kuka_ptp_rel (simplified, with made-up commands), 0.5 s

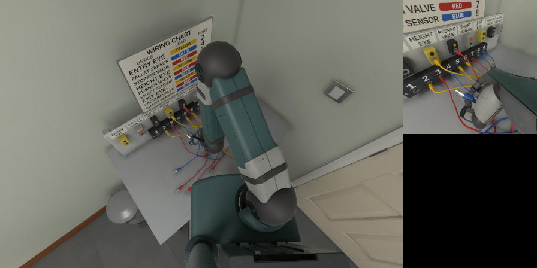R joints -26 51 140 -49 66, 403 212 136, 2 63 -78, 88 -38 -28, 3, tips 18 34 106, 19 58 108, 6 45 62. Torso joints 859. Camera 4 172 941, 47 -1 -88, -2 -100 0

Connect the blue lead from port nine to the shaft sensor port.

PTP_REL {A1 11.37, A2 -6.39, A3 -6.73, A4 18.83, A5 5.05}
GRIP(0.0)
